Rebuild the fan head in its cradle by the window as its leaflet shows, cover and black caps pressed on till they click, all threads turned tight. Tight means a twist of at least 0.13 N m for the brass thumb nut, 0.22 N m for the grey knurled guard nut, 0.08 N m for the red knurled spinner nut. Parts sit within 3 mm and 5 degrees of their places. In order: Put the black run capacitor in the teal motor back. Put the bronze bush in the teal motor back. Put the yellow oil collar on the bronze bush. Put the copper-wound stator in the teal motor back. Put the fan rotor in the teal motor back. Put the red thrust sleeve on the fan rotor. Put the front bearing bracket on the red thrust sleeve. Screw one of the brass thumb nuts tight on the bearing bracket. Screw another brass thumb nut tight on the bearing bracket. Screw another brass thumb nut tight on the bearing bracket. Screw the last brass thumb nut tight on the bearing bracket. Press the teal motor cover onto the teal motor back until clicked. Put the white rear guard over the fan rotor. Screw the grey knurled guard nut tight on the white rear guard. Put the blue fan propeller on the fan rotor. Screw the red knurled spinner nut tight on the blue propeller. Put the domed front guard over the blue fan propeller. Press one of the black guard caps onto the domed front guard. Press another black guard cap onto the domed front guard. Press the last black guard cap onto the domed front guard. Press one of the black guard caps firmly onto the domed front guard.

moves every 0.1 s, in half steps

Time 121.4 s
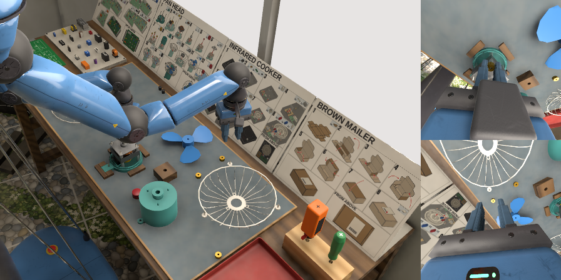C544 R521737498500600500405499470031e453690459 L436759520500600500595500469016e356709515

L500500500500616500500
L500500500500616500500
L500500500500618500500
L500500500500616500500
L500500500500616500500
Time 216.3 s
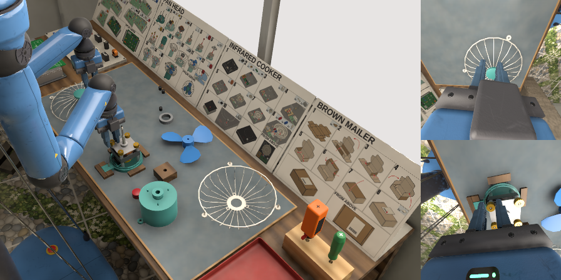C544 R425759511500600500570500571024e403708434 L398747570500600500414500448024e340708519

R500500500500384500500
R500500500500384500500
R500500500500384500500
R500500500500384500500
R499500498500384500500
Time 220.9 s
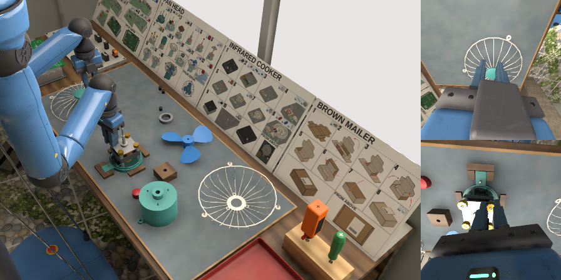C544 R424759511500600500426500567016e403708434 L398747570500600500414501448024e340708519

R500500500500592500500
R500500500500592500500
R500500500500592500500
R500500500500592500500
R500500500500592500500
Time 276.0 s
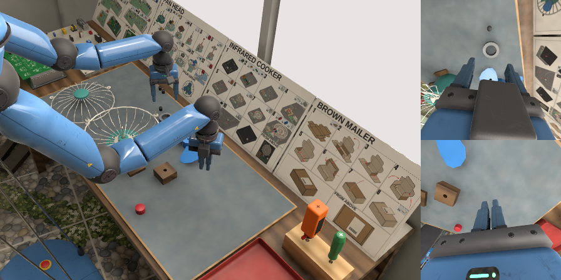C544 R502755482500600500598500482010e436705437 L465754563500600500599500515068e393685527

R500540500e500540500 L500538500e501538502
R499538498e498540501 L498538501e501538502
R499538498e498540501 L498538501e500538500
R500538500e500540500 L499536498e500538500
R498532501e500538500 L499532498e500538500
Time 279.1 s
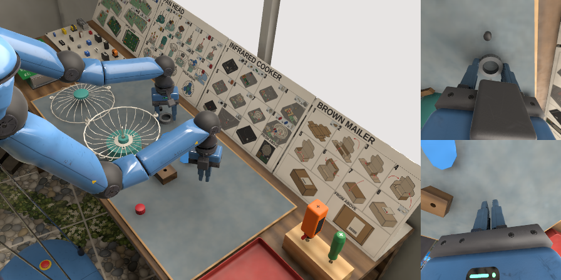C544 R502767482500600500598500482010e436720437 L465777563500600499599500514050e396697529

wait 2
R500496500 L500496500
R500484500e500486500 L500484500e497490497
R500468500e500470500 L497468500e499472498
R499456498e500460500 L497454500e497462497
R499448498e500458500 L499448498e495464497
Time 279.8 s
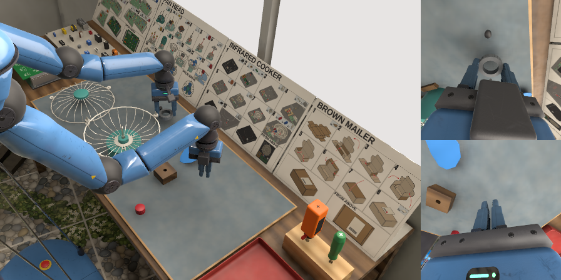C544 R502761482500600500598500482010e436714437 L465770563500600499599500514050e395692529

R499452498e500460500 L499454498e497464497
R500460500e500460500 L499462498e500462500
R500462500e500460500 L500462500e500460500
R500462500e500460500 L500460500e500460500
R500460500e500460500 L500460500e500460500
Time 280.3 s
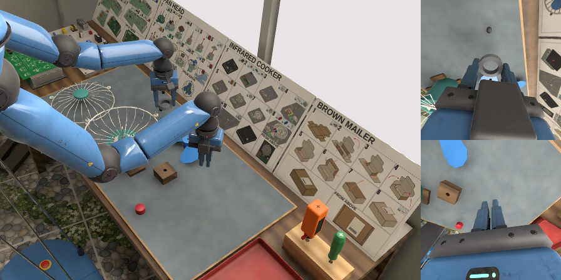C544 R502749482500600500598500482010e437703438 L465759563500600499599500514050e395681528

R499460498e500460500 L500460500e500460500
R499468498e497462500 L500466500e503458500
R500484500e497470500 L499482498e504464502
R500496500
hold
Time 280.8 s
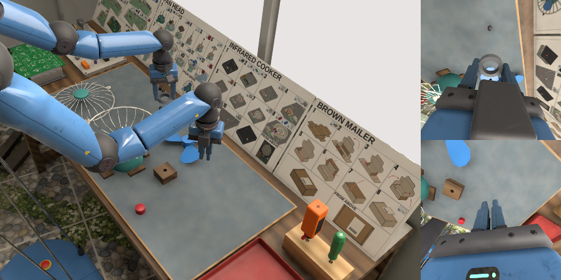C544 R502742482500600500598500482010e436695437 L464752563500600499599500514050e396672529

hold
hold
L497496497500498500500
L489484480500488500500
L477470459502476499500
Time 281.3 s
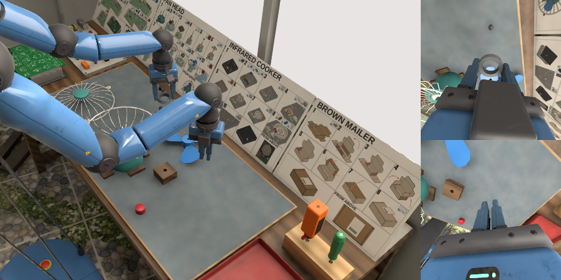C544 R502743482500600500598500482010e436695437 L464751561500600499598500518050e393676527

L467458439503466500500
L458450426501458502500
L455450418498454501500
L454458417498452501500
L453468412498448501500
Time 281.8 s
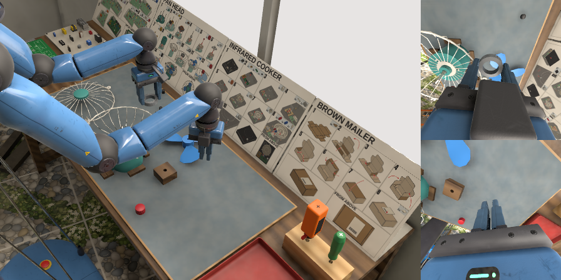C544 R502742482500600500598500482010e436695437 L453738541501600501584499555050e378692514

L451474411498446501500
L451478411499444498500
L454482411501444494500
L459488420501452492500
L467494437499464493500
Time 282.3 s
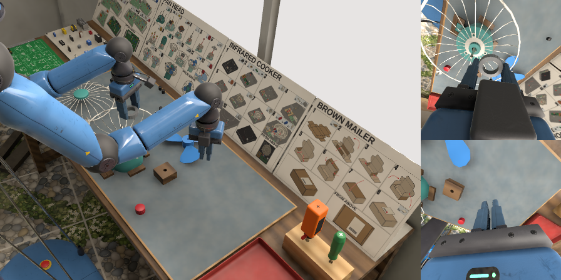C544 R502742482500600500598500482010e436695437 L440733518505600502547496588050e363701503

L475506453497474497500
L480520465497482503500
L487540480496490508500
L494560492499496511500
L497558497
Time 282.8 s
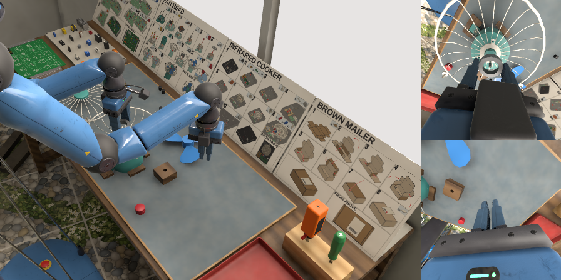C544 R502742482500600500598500482010e436695437 L435741510501600501533499594050e358703500

L499542498
L498522501500500500500
hold
L500498500
hold
hold
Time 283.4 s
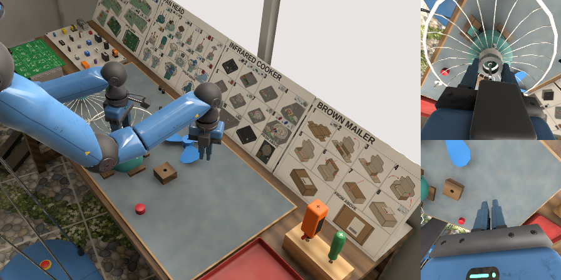C544 R502742482500600500598500482010e436695437 L435747510500600501533499594050e357703500

L500502497
L500506497497500500500
L499508498
L500508500
L500510500
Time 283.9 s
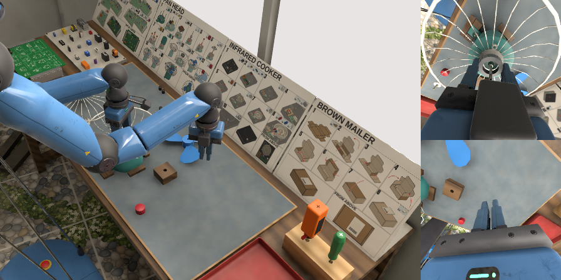C544 R502742482500600500598500482010e436695437 L435749510500600500533500594050e357703500

L500508500
L500508500
L500506500
L500504500
hold
hold
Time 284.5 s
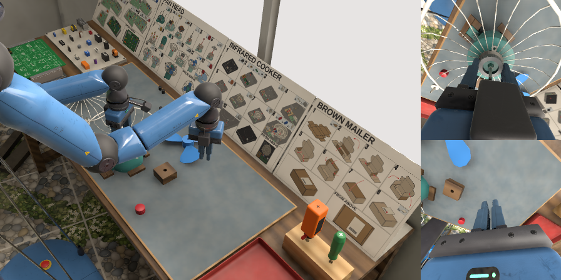C544 R502742482500600500598500482010e436695437 L435751510500600500533500594050e357703500

L502500499500550500504
L502500499500600500500
L500500500499614498500
L500500500499616498500
L502500499499616498500
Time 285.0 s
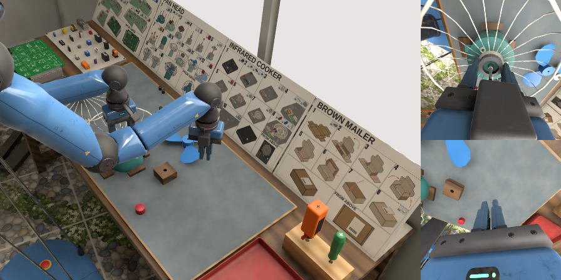C544 R502742482500600500598500482010e436695437 L435751510500600500591500540050e356703500

L502500499499616498500
L502500499499616498500
L502502499500616497500
L500502500500616497500
L500502500499616498500
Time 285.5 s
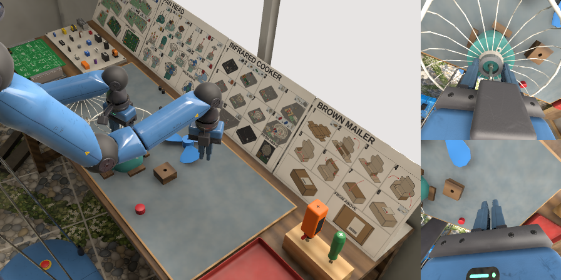C544 R502742482500600500598500482010e436695437 L435751510500600500577500436050e356703500

L499502498499616498500
L499502498499616498500
L500502500497616500500
L500502500497616500500
L500502500497616500500
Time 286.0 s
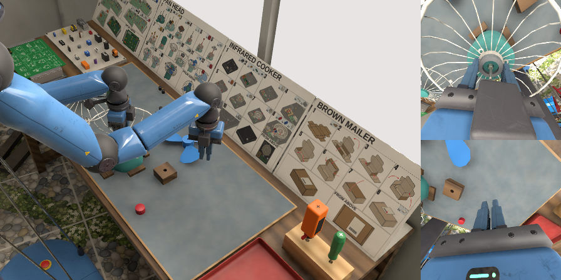C544 R502742482500600500598500482010e436695437 L435751510500600500477500403050e356703500

L500502500498616501500
L500502500500616500500
L500502500498616501500
L500502500498616501500
L500502500500616500500
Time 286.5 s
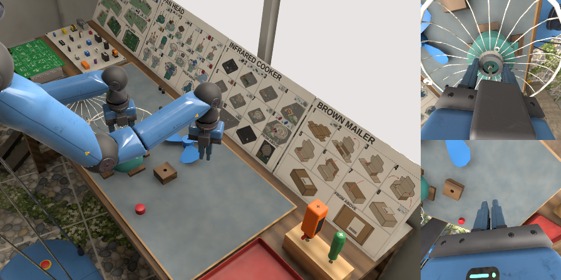C544 R502742482500600500598500482010e436695437 L435752510500600500403500478050e356703500

L500502500500616500500
L500502500500616500500
L500502500500616500500
L500502500500608500510
L500502500500568500507
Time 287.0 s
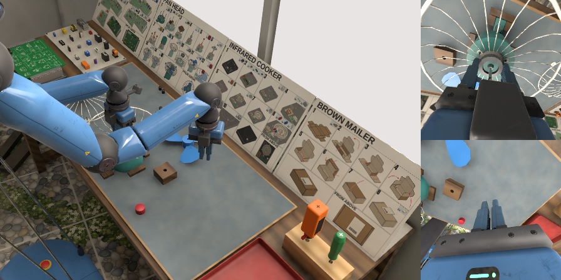C544 R502742482500600500598500482010e436695437 L435752510500600500435500576050e356703500

hold
hold
hold
hold
L500498500500492500500
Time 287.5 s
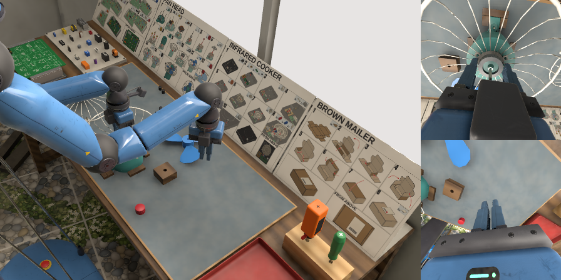C544 R502742482500600500598500482010e436695437 L435752510500600500443500582057e356703500

L499496498500450500500
L499496498500406500500
L500498500500388500500
L500500500500384500500
L500500500500384500500
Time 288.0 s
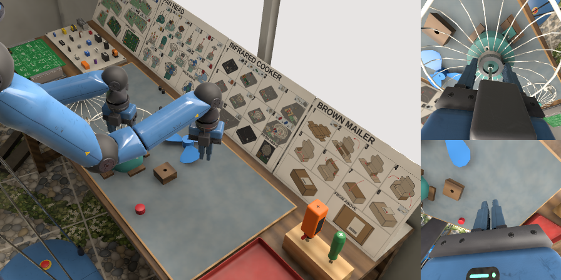C544 R502742482500600500598500482010e436695437 L435751510500600500401500515057e356703500

L500498500500384500500
L500498500500384500500
L499500498498384501500
L499500498498384501500
L500500500501384502500
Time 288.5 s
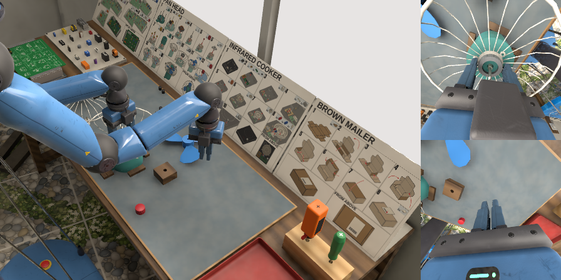C544 R502742482500600500598500482010e436695437 L435751509500600499443500418057e356703500

L500500500501384502500
L500500500500384500500
L500498500500384500500
L500498500500386500500
L500500500500384500500
